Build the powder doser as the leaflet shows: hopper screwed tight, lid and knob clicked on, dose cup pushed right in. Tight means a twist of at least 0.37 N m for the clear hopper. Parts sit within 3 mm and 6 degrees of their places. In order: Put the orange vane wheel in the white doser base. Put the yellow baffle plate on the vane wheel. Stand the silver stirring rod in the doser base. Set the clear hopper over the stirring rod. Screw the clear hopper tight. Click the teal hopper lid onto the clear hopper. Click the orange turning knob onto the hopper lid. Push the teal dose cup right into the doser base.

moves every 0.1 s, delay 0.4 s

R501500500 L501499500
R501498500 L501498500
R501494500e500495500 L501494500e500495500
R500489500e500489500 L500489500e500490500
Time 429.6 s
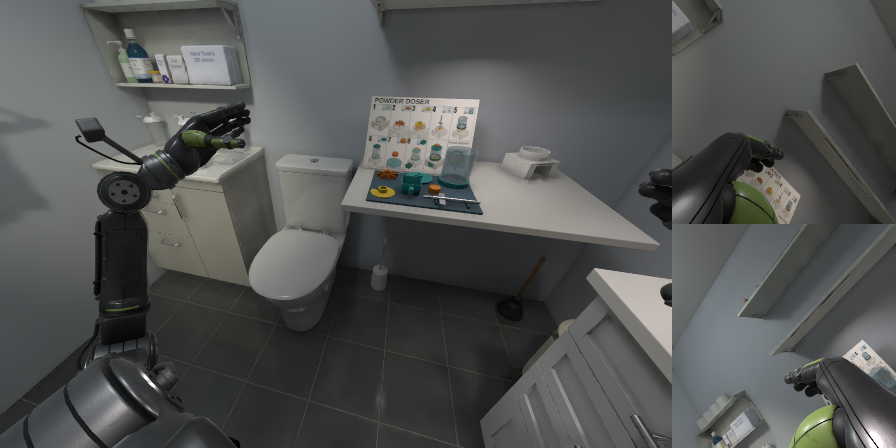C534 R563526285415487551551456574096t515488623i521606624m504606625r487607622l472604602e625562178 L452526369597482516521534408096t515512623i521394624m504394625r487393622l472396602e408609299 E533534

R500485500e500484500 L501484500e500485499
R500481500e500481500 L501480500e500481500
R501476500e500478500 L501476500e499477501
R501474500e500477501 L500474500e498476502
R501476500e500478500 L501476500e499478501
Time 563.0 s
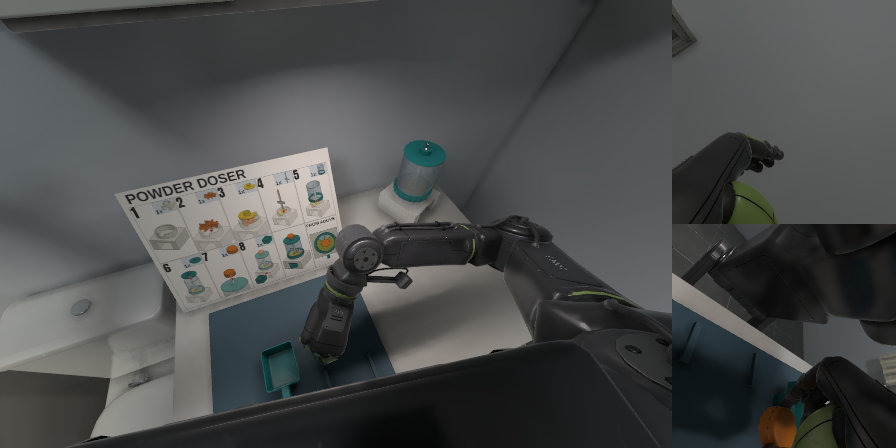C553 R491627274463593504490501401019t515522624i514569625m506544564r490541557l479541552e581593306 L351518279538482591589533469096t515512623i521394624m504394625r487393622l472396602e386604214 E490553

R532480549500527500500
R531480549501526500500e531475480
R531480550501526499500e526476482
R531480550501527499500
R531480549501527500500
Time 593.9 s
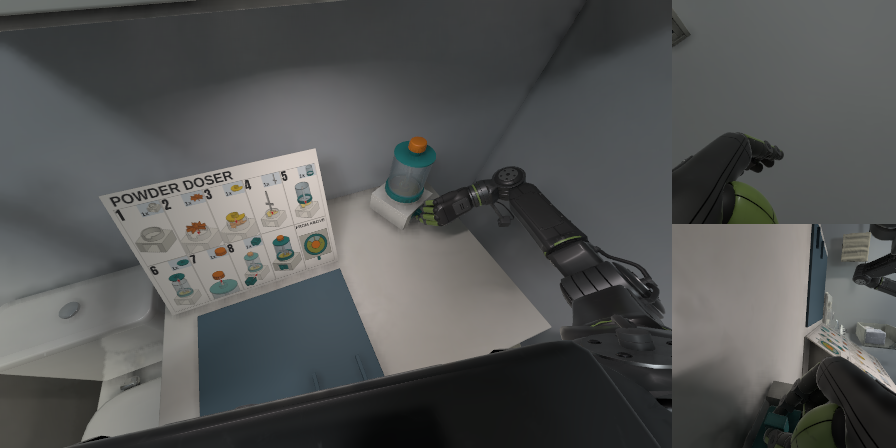C553 R561638361446566552431501428002t518534625i518558626m506545562r490543556l478542551e607595283 L351518279538482591589534469096t515512623i521394624m504394625r487393622l472396602e386604214 E490553

Rt500499500i500501500
R500500499t501497500i501502500
Rt501496500i501504500
R501499498t500488500i500513500m500499504r500498502l500499501
R507496493t498487500i498514500m500499506r500497504l501498505
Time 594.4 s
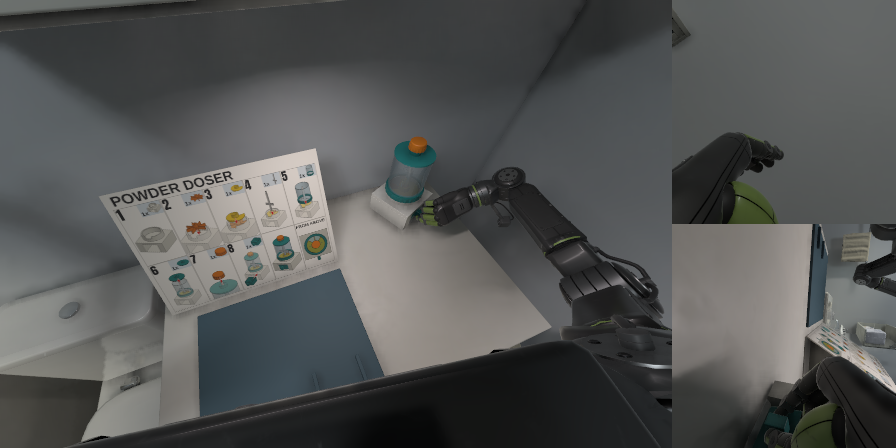C553 R561639361446566552431501428003t517534624i517558626m506545562r490543556l478542551e607595283 L351518279538482591589534469096t515512623i521394624m504394625r487393622l472396602e386603214 E490553

R514492487m500500506r500498506l501499503
R522486485498501498500t498496500m500500506l501499505
R529481487495502496500m500499505l501499504
R534478492492504494500i499500500m500499504r500500502
R535478498490505492500r500500502l500500502
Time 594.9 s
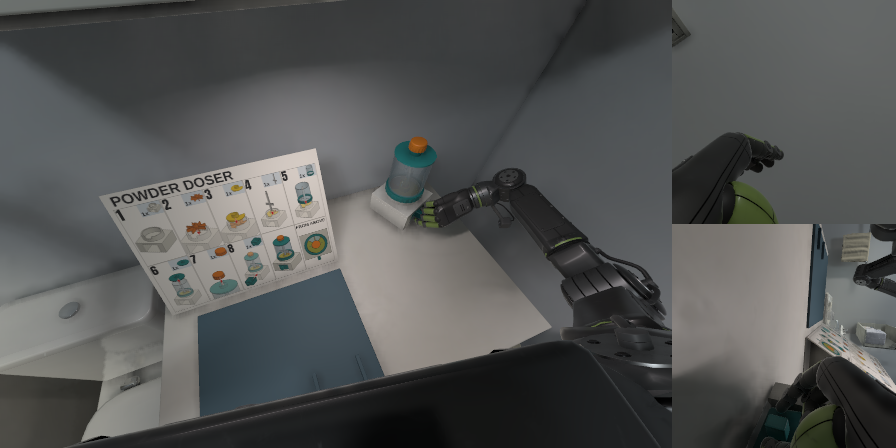C553 R563638360447566553431501428019t517523625i517570626m506544566r490541558l478541553e608594281 L351518279538482591589534469096t515512623i521394624m504394625r487393622l472396602e386603214 E490553

R531480502490505492500m500500502r500500502l500500502
R524483503491504493500m500500501r500500502
R519487502493503494500r500500502
R515490501495502495500
R508494500
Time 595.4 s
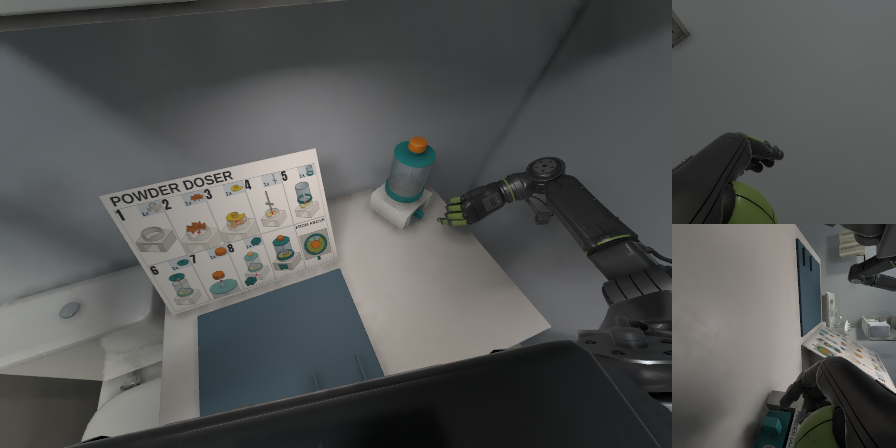C553 R578630355455576548427500431025t515519625i515574626m506543573r490540563l479539558e616586278 L351518279538482591589534469096t515512623i521394624m504394625r487393622l472396602e386604214 E490553

hold
hold
R493506496502499502500t500506500i500494500
R484514493505498505500
R477521489508496507500t500506500i500493500e504510484
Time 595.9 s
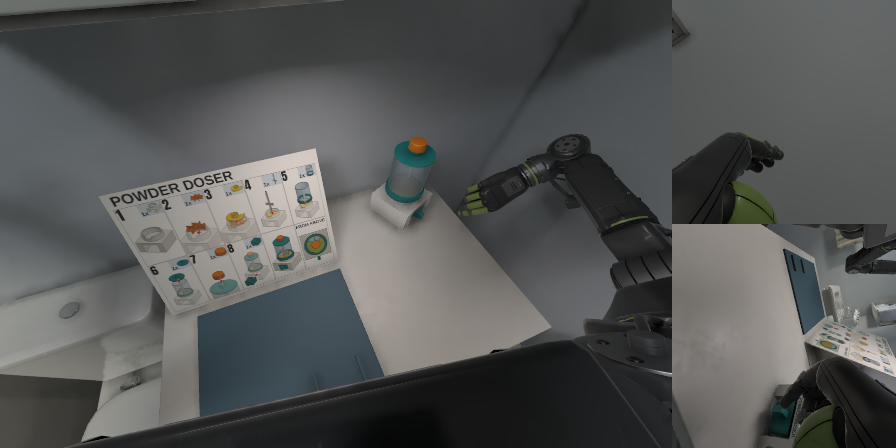C553 R588624356465585541424500435025t515519625i515574626m506543574r490540566l479539560e616581282 L351518279538482591589534469096t515512623i521394624m504394625r487393622l472396602e386604214 E490553

R473523488510495508500t500506500i500493500
R474522490509496508500t500505500i500493500
R478519496506497506500t500505500i501493500
R483514503503498503500t500505500i501493500
R487510507501499501500t500506500i501493500
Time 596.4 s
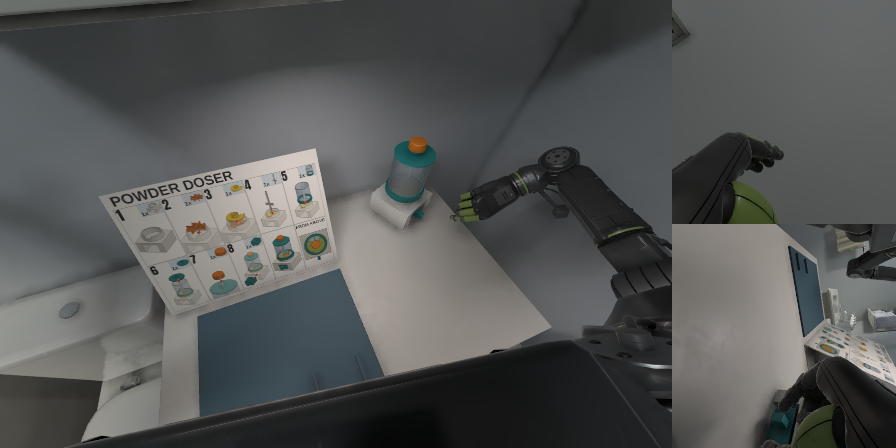C553 R582629353459580545426500433017t515524625i515569626m506543574r490540566l479539560e617584278 L351518279538482591589534469096t515512623i521394624m504394625r487393622l472396602e386603214 E490553

R493504505t500506500i501493500
R498501501t500506499i501493499
Rt500506500
Rt500505500
R500499500t500505500
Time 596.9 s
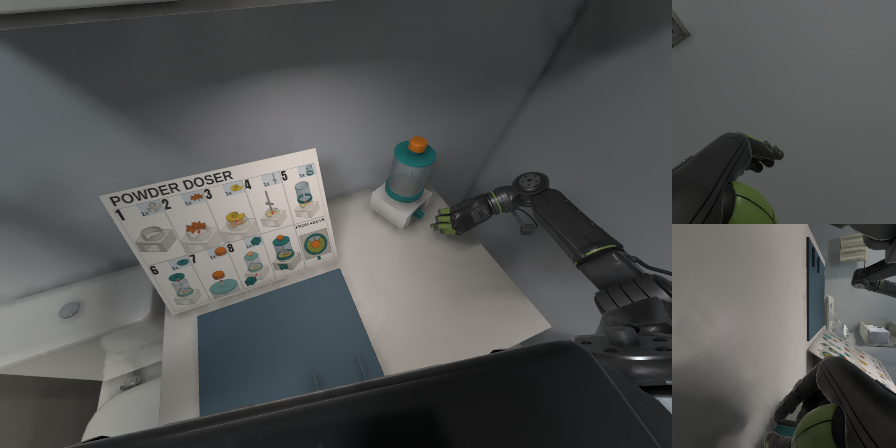C553 R570638353450571550430500429003t515532625i516558626m506543574r490540566l479539560e614591276 L351518279538482591589534469096t515512623i521394624m504394625r487393622l472396602e386603214 E490553

R499499501t500503499i500497499
R498499502t500507497i501492497m500500498r500500498l500500498
R497499503t500504498i501494498m500500497r500500497
R497499503m500500497r500500497l501500497
R497499503m500500497r500500497
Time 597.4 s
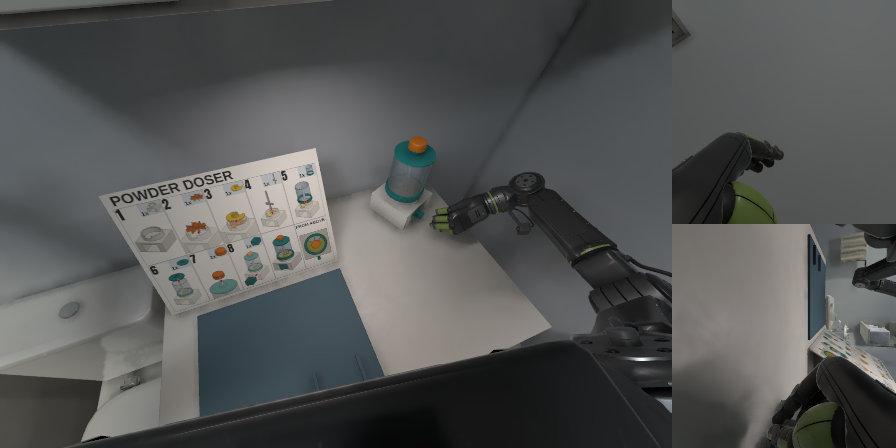C553 R570639353450571550430500429000t515540625i517552626m506543574r490540566l479539560e613591277 L351518279538482591589534469096t515512623i521394624m504394625r487393622l472396602e386603214 E490553

R497499502m500500497r500501498l501501498
R497499503r500501498l500501498
R497499503
R497499503
R498499502i500496499
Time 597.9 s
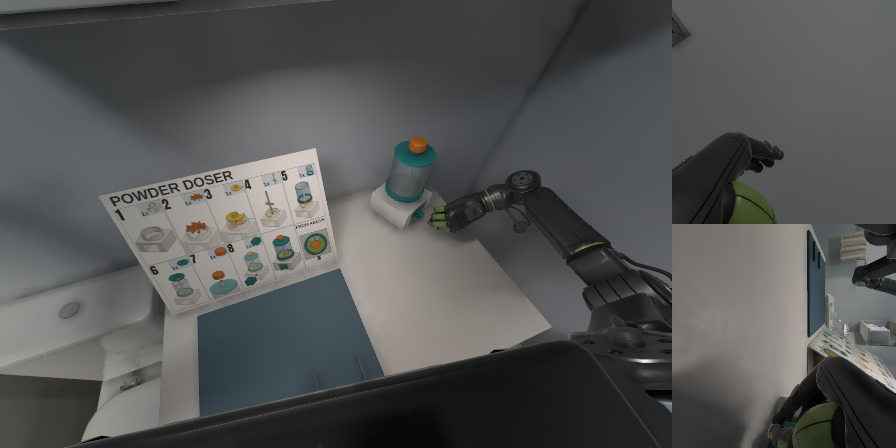C553 R568639355450571549430500429000t515540624i517551625m507544571r490540563l479539557e612592278 L351518279538482591589534469096t515512623i521394624m504394625r487393622l472396602e386603214 E490553

R498499502
R497499503i501496499
R497499503
R497500503
R497500502
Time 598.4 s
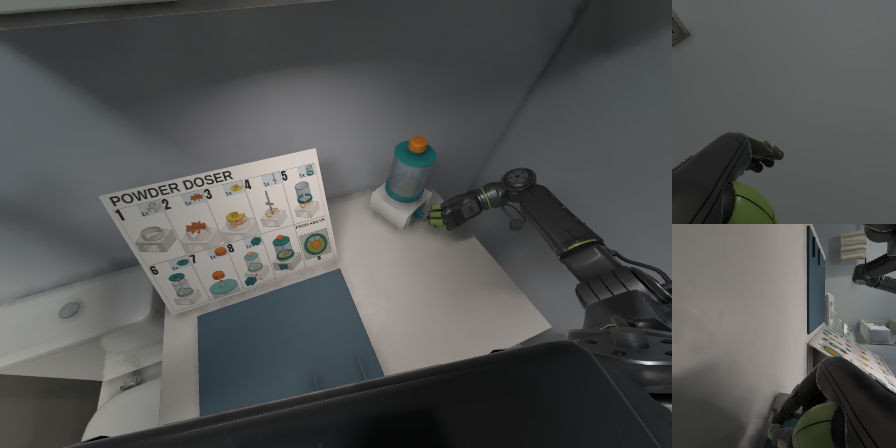C553 R566638356450571549430500429000t515540624i517551625m507543569r490541561l479540555e611593280 L351518279538482591589534469096t515512623i521394624m504394625r487393622l472396602e386603214 E490553

R497499502
R500499499t500506498i500495498
R501499499t501510496i501490496m500501498r500501499l500500499
Rt501511496m500500497r500501498l500500498
Rt501511496i502489496m500500497r500501497
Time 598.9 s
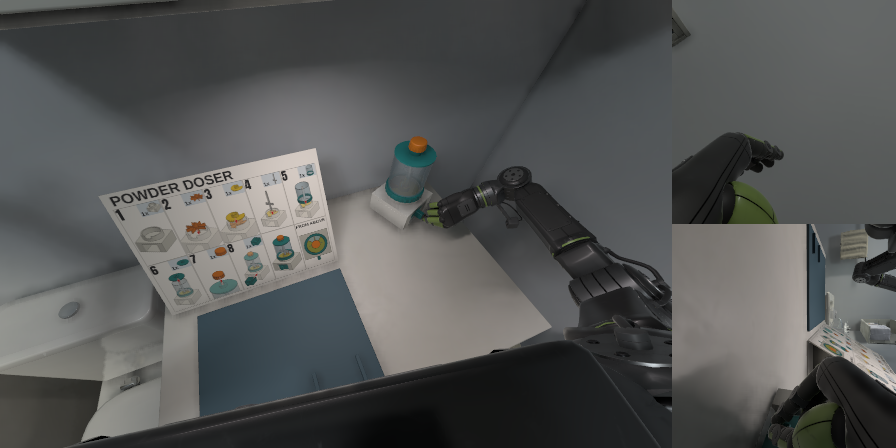C553 R565639358450571549430500429000t515540624i517551626m507543569r490541561l479540555e609593281 L351518279538482591589534469096t515512623i521394624m504394625r487393622l472396602e386603214 E490553

Rm500500497l500501498
Rr500501498l500501498
Rt501509498i501491497m500501498r500501498
R504497495t501505499i500495499
R510494490m500500501r500500501l501500501
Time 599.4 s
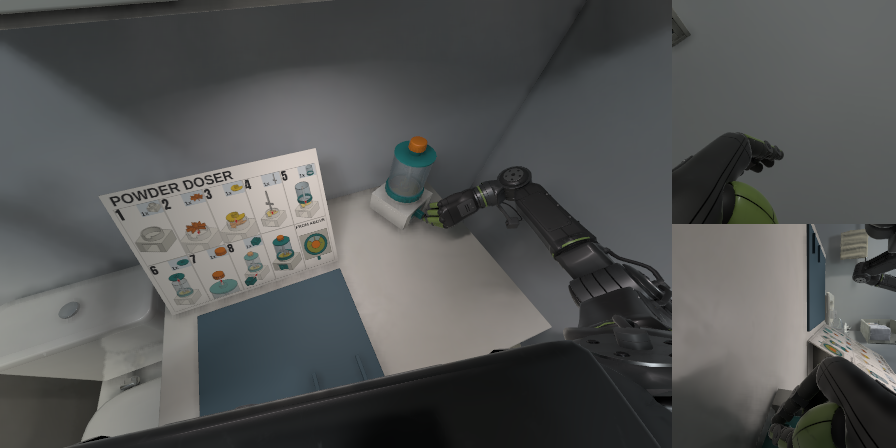C553 R565639358450571549430500429000t515540624i517550625m507544566r490542559l478540554e609593281 L351518279538482591589534469096t515512623i521394624m504394625r487393622l472396602e386603214 E490553

R519491487499501499500t501508498i501494498m500500502
R528489489497502497500t501509497i501492497
R533489492494503495500t501510497i501491497
R535489496492504494500t502511496i502490496m500500499r499500499l500500499
R532490499493504493500t502512496i502488496m500500498
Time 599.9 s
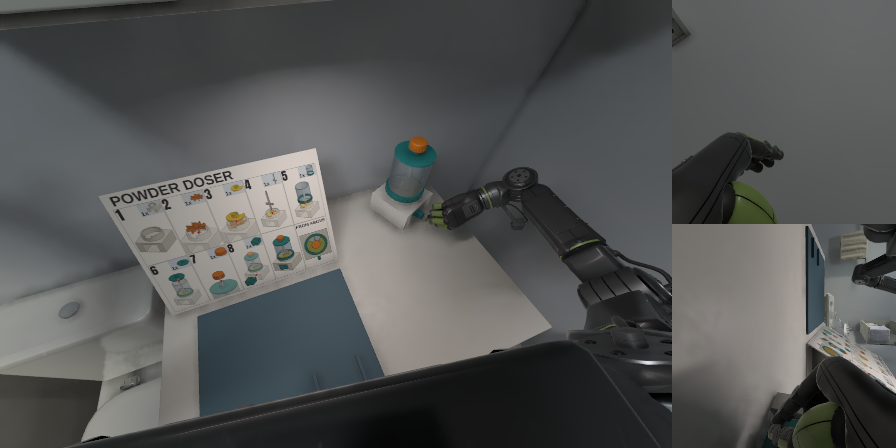C553 R568637355450571550429500429000t515540625i517551625m507545564r490543557l479541552e611592279 L351518279538482591589534469096t515512623i521394624m504394625r487393622l472396602e386603214 E490553

R527492500494503494500r500501498l500500498
R521494500495502495500t501504499i501496499l500500499
R517495500496502496500m500500502r500500501l500500501
R510496500t501503498m500499503r500499503l501499502
Ri501496499m500499503l501499503
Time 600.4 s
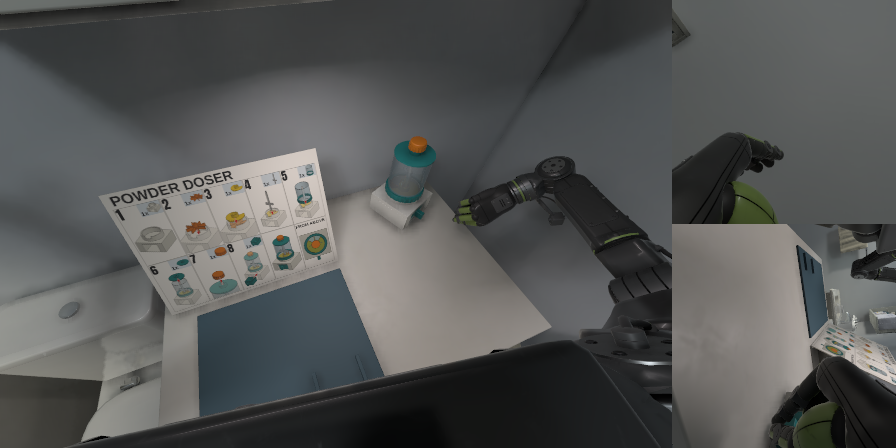C553 R585632353461581544425500434000t514541624i517551625m507545564r490542557l478541552e616585278 L351518279538482591589534469096t515512623i521394624m504394625r487393622l472396602e385603214 E490553

Rm500500502r500499502
Ri500497499m500500502
Ri500497499
Rt500501499i499501500m500500502r500500501l500500501
Rt500490501i499513502m500500504r500499503l500500502
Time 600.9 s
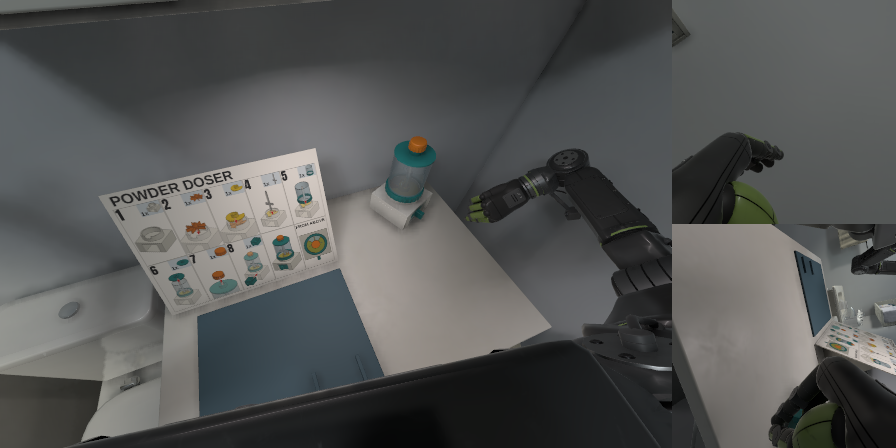C553 R591631353465584541424500435000t515539624i518551625m507544567r490542559l479540554e616583280 L351518279538482591589534469096t515512623i521394624m504394625r487393622l472396602e385603214 E490553

Rt500481500i498524501m500500506r500499505l500500503
Rt500481500i498524500r500499505l500500503
Rr500499503
Rr500500502
Rl500499501
Rt501500500
hold
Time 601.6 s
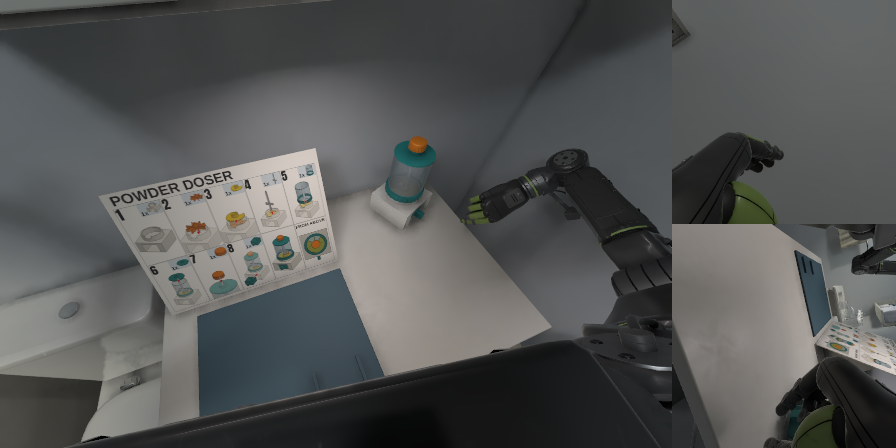C553 R591631353465584541424500435018t515523624i516569627m507544573r490540564l478540557e617583279 L351518279538482591589534469096t515512623i521394624m504394625r487393622l472396602e386603214 E490553

Rl501500501
Rt500501501i500499500
hold
Rt500501500
hold
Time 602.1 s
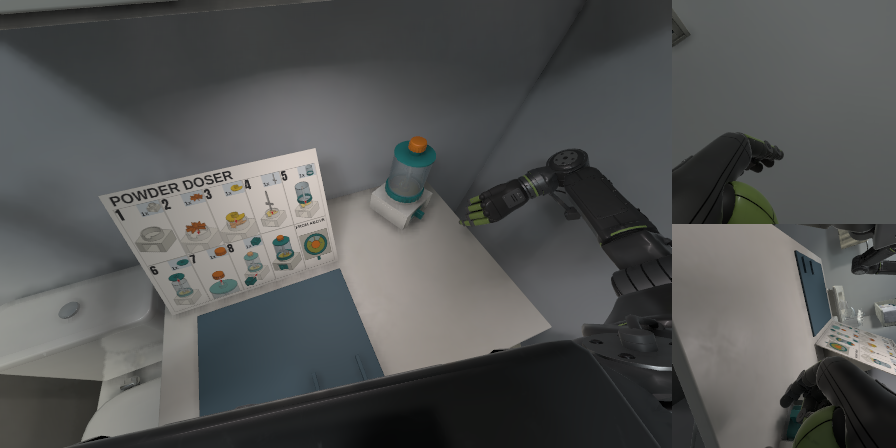C553 R591631353465584541424500435026t515518624i515575626m507544574r490540566l478539559e617583279 L351518279538482591589534469096t515512623i521394624m504394625r487393622l472396602e386603214 E490553

hold
hold
hold
hold
hold
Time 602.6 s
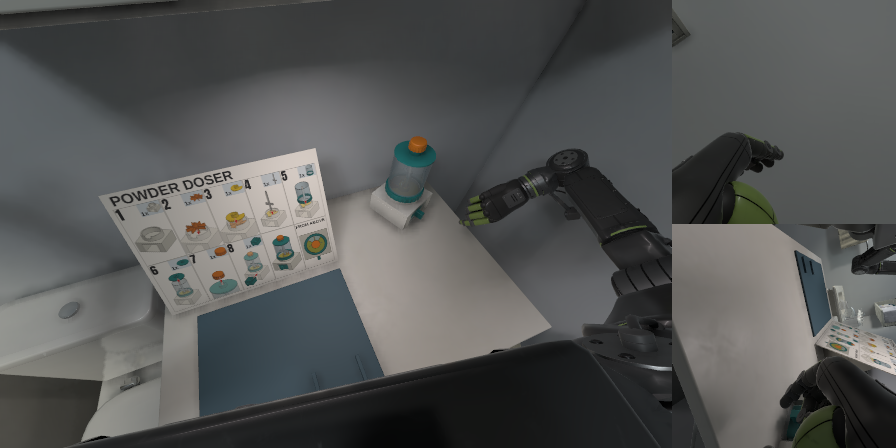C553 R591631353465584541424500435025t515519625i515575626m507544574r490540566l479539560e617583280 L351518279538482591589534469096t515512623i521394624m504394625r487393622l472396602e386603214 E490553

done
